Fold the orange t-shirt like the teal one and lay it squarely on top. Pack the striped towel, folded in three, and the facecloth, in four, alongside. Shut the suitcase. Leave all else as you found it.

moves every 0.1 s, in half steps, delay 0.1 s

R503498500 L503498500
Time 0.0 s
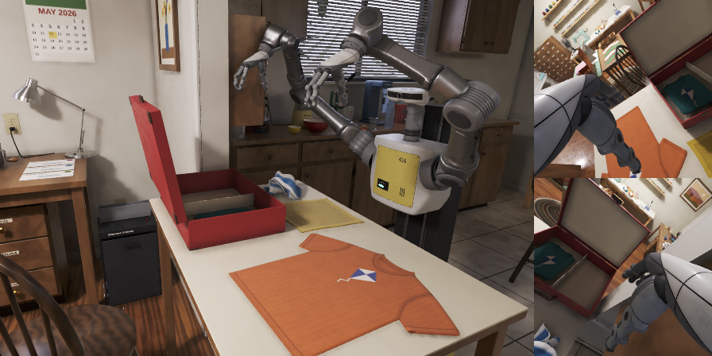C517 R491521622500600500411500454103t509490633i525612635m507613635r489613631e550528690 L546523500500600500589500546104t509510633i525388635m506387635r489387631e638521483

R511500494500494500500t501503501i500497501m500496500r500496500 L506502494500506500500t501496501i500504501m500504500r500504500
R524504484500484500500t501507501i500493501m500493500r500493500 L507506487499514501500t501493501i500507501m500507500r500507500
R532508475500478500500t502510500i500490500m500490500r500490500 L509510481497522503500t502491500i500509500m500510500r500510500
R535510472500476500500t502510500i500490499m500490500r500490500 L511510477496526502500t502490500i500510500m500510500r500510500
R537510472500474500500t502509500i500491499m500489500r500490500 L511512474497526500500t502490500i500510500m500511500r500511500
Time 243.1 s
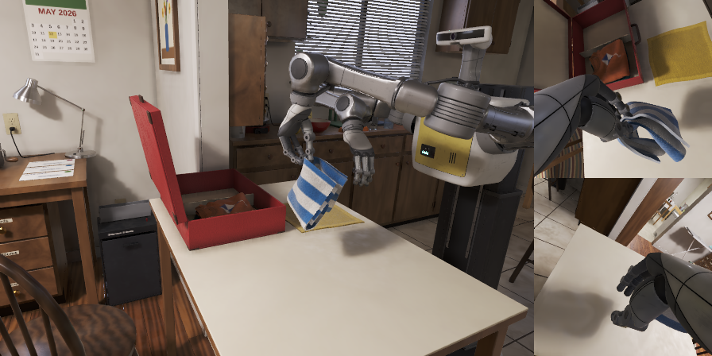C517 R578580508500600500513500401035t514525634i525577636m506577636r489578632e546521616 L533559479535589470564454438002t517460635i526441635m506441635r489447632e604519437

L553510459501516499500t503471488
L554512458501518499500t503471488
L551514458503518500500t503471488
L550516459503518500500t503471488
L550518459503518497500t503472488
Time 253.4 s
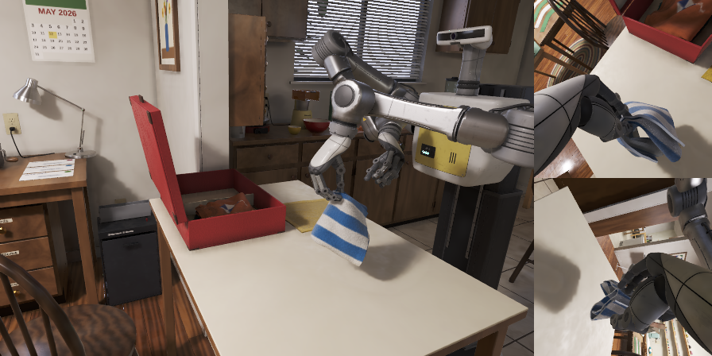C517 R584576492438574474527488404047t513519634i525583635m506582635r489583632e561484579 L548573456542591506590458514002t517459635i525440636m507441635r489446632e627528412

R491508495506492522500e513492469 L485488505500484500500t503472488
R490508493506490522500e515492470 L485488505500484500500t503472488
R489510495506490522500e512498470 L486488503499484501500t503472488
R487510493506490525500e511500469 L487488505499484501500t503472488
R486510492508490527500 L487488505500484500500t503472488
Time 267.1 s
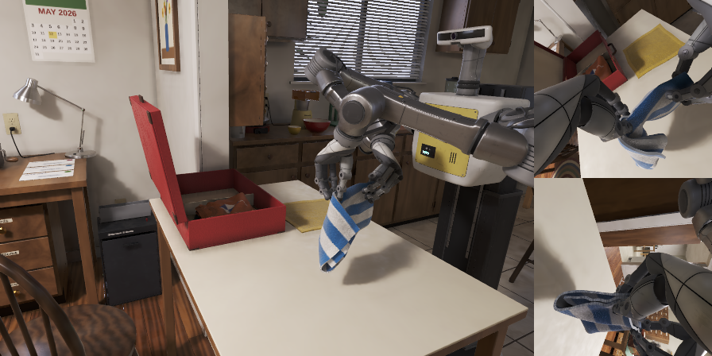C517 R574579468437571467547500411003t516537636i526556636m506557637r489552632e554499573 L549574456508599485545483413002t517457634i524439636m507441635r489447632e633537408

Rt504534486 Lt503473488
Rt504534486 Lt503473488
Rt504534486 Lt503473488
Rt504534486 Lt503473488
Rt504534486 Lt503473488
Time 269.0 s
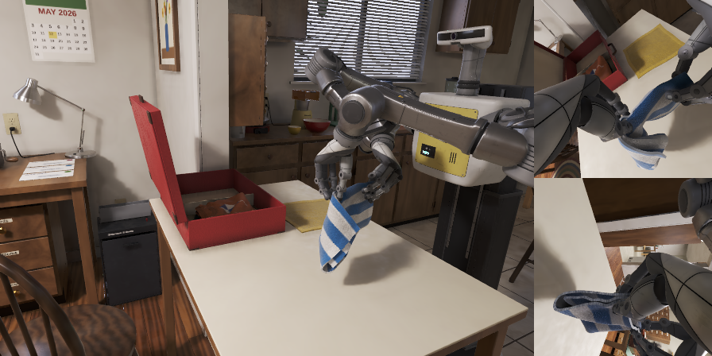C517 R573579468438571468546500411003t516537636i526556636m506557637r489552632e555499573 L549574456508599485545483412002t517457634i524439636m507441635r489447632e633537408

R487478499504500490500t504534486 L492494500506506497500t503473488
R486474498505500489500t504534486 L492492500507506498500t503473488
R486470498507500487500t504534486 L492492500508506497500t503473488
R484470496508500486500t504534486 L490494499510506496500t503474488
R483470498508500483500t504534486 L490494499508508494500t503474488
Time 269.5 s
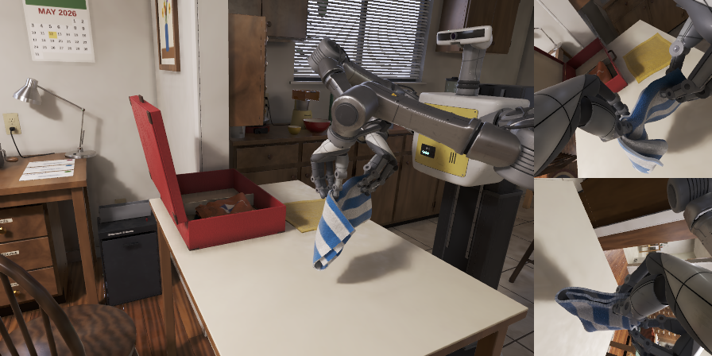C517 R570573467445579472546500411003t516537636i526556636m506557637r489552632e557491575 L546573455510599491540488409002t517457634i524439636m507441635r489447632e630537410

R482470496508500483500t504534486 L490494499508508494500t503474489
R482470496508500483500t504534486 L490496499510508496500t503474489
R483472498508500483500t504534486 L489498500510508496500t503474489
R486472498508500483500t504534486 L490498499510508496500t503474489
R486476498511500483500t504534486 L492500500510508496500t503474489
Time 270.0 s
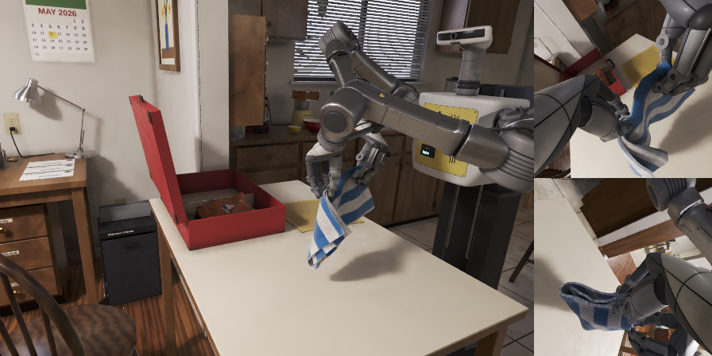C517 R565567466459589479546500411003t516537636i526556636m506557637r489552632e566478575 L543573454515599500533495406002t517457634i524438636m507441635r489447632e625538413

R486478498509500484500t504534486 L493502499510508496500t503474489
R489478497508500486500t504534486 L494504500510508496500t503474489
R490482499508502486500t504534486 L494506503510508496500t503474489
R490484499507502487500t504534486 L496508502507508496500t503474489
R492486500507500487500t504534486 L499508501507506496500t503474489
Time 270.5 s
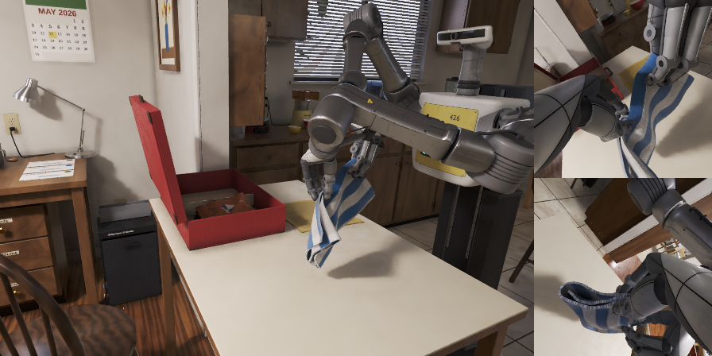C517 R562562465473595486546500411003t516537636i526556636m506557637r489553632e583464564 L541574454520598508526503404001t517457634i524438636m507441635r489447632e620540417

R496488502505500489500t504534485 L499508501506506497500t503474489
R499492501505500491500t504534485e508506477 L500508503506506497500t503474489
R500494503504500493500t504534485 L500506503t503474489
Rt504534485 Lt503474489
Rt504534485 L503500503500500500500t503474489
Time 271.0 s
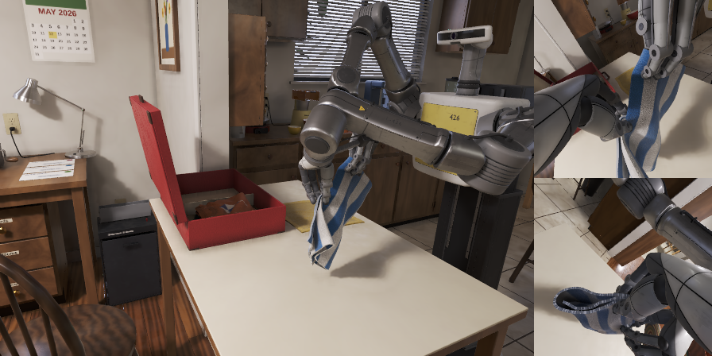C517 R561560464482598490546500411003t516537636i526556636m506557637r489553632e589463557 L541576454523597512522506403001t517457634i524438636m507441635r489447632e617542420

Rt504534485 Lt503474489
R502496504t504534486 Lt503474489
Rt504534486 Lt503474489
Rt504534485 Lt503474489
Rt504534485 Lt503474489
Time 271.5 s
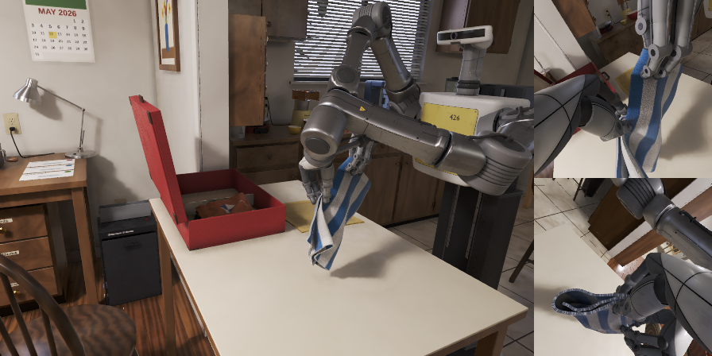C517 R561560465482598490546500411003t516537636i526556636m506557637r489553632e589463557 L541576454523597512523507403001t517457634i524438636m507441635r489447632e617542420

Rt504534485 Lt503474489
Rt504534485 Lt503474489
Rt504534486 Lt503474489m499508496
Rt504534486 Lt503474489
Rt504534486 Lt503474489
Rt504534485 Lt503474489
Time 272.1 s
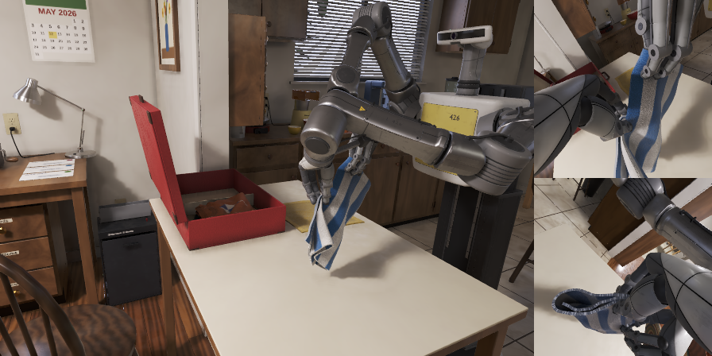C517 R561560465482598490546500411003t516537635i526556636m506557637r489553632e589463557 L541576454523597512523507403001t517457634i524438636m506440636r489447632e617542420

Rt504534485 Lt503474489
Rt504534485 Lt503474489
Rt504534485 Lt503474489
Rt504534486 Lt503474489
Rt504534486 Lt503474489
Rt504534486 Lt503474489
Rt504534485 Lt503474489
R503498503t504534485 L501500501t503474489
R503504503t504534485 L500506500t503474489
R501512501t504534486e480516501 L499514499t503474489
R503516500499500501500t504534486e472522504 L500520497499498501500t503474489
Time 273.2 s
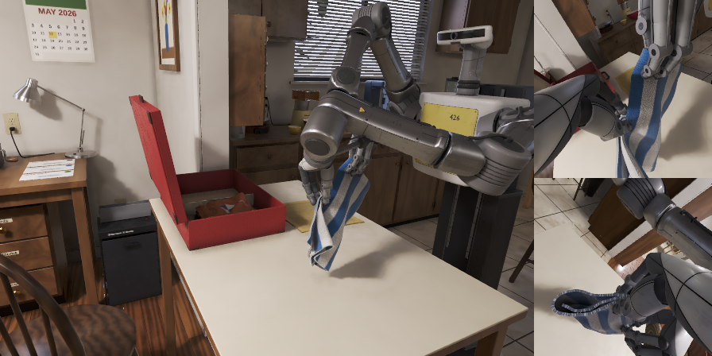C517 R561561464482598491546500411003t516537635i526556636m506557637r489553632e588463557 L541577454523597512523507403002t517457634i524438636m506440636r489447632e617542420

R503518500t504534486e473522502 L500522497t503474489
R504520498t504534485e479520496 L503522497499498501500t503474489
R506520497500500503500t504535485e481520493 L504520496499498501500t503474489
R507522498t504535485e481522493 L504520496499498501500t503474489
R508524497t504535485e483522492 L504520496499498501500t503474489
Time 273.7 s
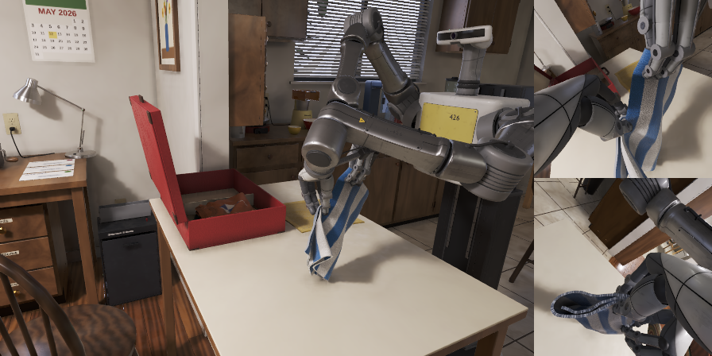C517 R561568463480598491546501411003t516537635i526556636m506557637r489553632e583468557 L541583452522597512524506403002t517457634i524438636m506440636r489447632e618545419

R510524496500500503500t504534485e490520488 L507518496499496504500t503474489
R513528495500500506500t504534485e494518483 L513516495500494506500t503474489
R524530495502500507500t504535485e498516482 L518514495502494507500t503474489
R534530496504500507500t504535485e499516480 L525512497503496508500t503474489
R540534499506500508500t504535485 L531512499504494510500t503474489
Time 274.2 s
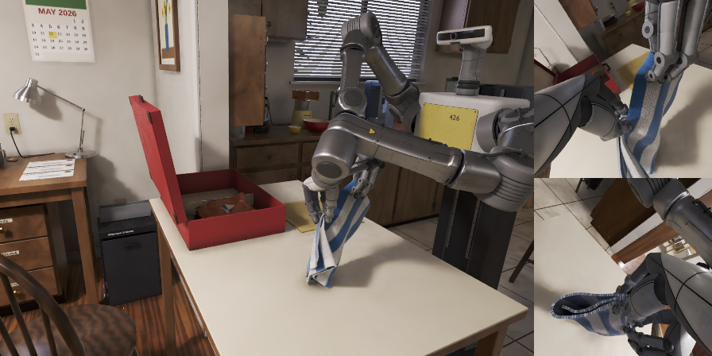C517 R565576461477597492546504411003t516537635i526556636m506557637r489552632e580472555 L543588450517598513528507404002t517457634i524438636m506440636r489447632e624549415

R545534499506500508500t504535485 L534512499504494507500t503474489e546514472
R550536500504500507500t504535485 L538512498504494507500t503474489
R550536500504500507500t504535485 L538512498504494510500t503474489
R545538499504500507500t504535485 L537514496504494510500t503474489
R542538496506500508500t504535485 L537516496504494507500t503474489
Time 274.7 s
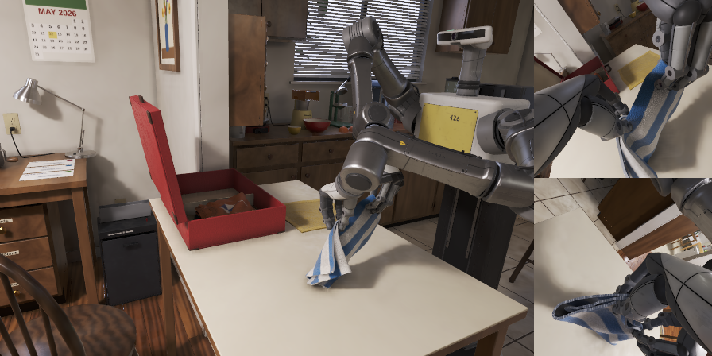C517 R577585460470595497546511412003t516537636i526555636m506557637r489552631e580476550 L552592449508598517533513406002t517456634i525438636m506440636r489447632e637553407

R538540498506498508500t504535485 L534520493504494507500t503474489
R534540499506498506500t504535485 L534522491506492508500t503474489
R531542499506500506500t504535485 L534524491507492507500t503474489
R528538496506500506500t504535485 L531522491506494506500t503474489
R518524498503500506500t504535485 L520514494t503474489
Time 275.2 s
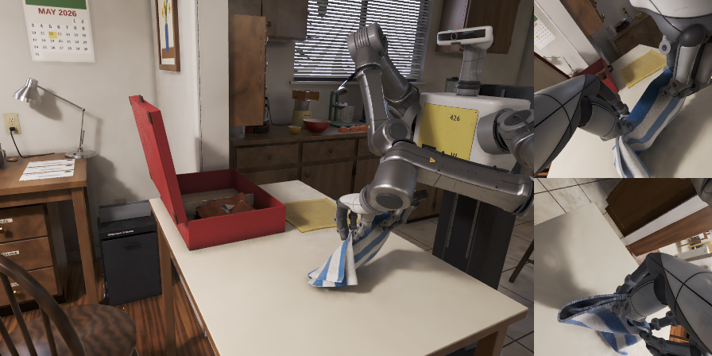C517 R586597459464593502545519413002t516537636i526555636m506556637r489552631e582481542 L560598447501598522538520409002t517456634i525438636m506440636r489446632e651557402

Rt504535485 L508504500501500501500t503474489
Rt504535485 Lt503475489
R500498506t504535485 Lt503475489
Rt504535485 Lt503475489
Rt504535485 Lt503474489
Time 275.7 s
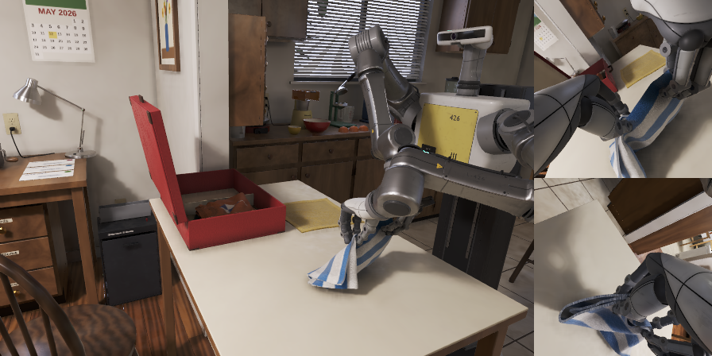C517 R587599459463593503545521413002t516537636i526555636m506556637r489552631e583483540 L562600446499597523538521410002t517456634i525438636m506440636r489447632e655559401

Rt504535485 Lt503474489
Rt504535485 Lt503475489
Rt504535485 Lt503475489
Rt504535485e492508500 Lt503475489
Rt504535485e479516508 Lt503474489
Rt504535485e468524514 Lt503474489
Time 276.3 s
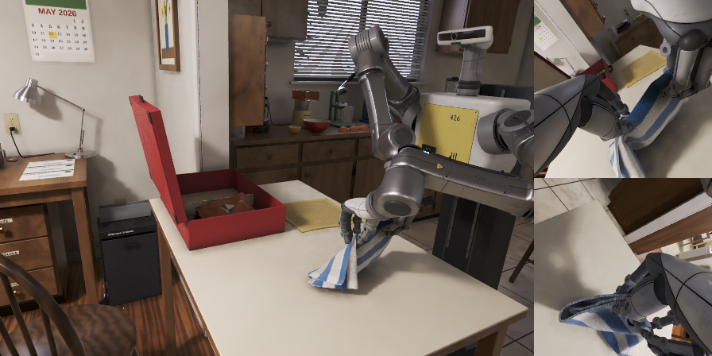C517 R587599459463593503545521413002t516537636i526555636m506556637r489552631e582484540 L562600446499597523538521410002t517456634i525438636m506440636r489447632e655558401

Rt504535485e458536518 Lt503475489
Rt504535485e448548523 Lt503475489
Rt504535485e443560526 Lt503475489
Rt504535485e441572527 Lt503474489
Rt504535485e443584528 Lt503474489
